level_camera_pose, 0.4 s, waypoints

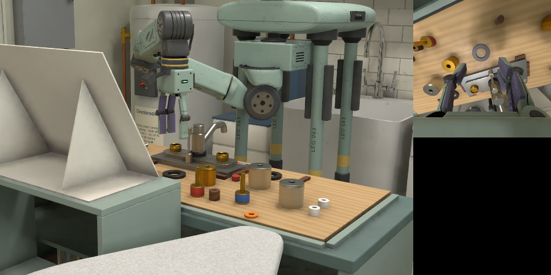R -71 284 1350, 1 100 1, -57 0 82, 65. Camera 412, 0 22 98, 100 -2 0
R482571587501600501443500582065

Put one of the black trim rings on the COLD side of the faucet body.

R482589586500600500450500587074
